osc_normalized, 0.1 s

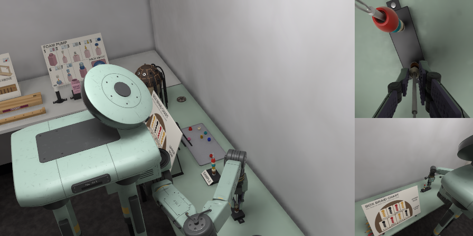R 523 -108 850, 0 0 -100, 94 -35 0, 16. Base. Camera -27 -1117 2096, 26 78 -57, 93 -37 -9

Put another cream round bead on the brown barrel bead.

[0.000, 0.000, 0.000, 0.000, 0.000, 0.000, 0.51, 0.000, 0.000, 0.000]
